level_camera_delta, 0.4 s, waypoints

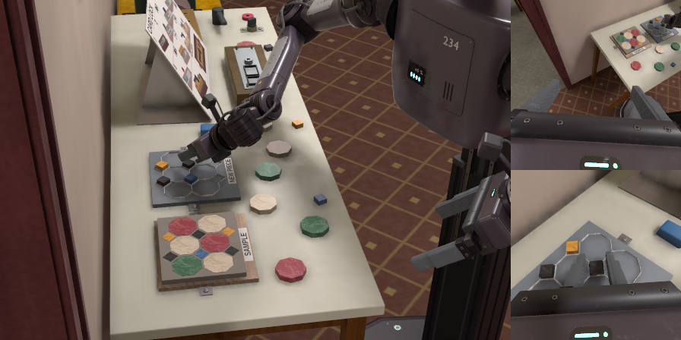R -152 1019 1538, -63 62 47, 60 0 80, 30. L 242 671 816, -66 68 32, 43 -1 90, 110. Base. Camera 1920, 0 57 82, 100 0 0

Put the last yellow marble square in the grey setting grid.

R549481537499508500505 L500500500500500500500 B500500500
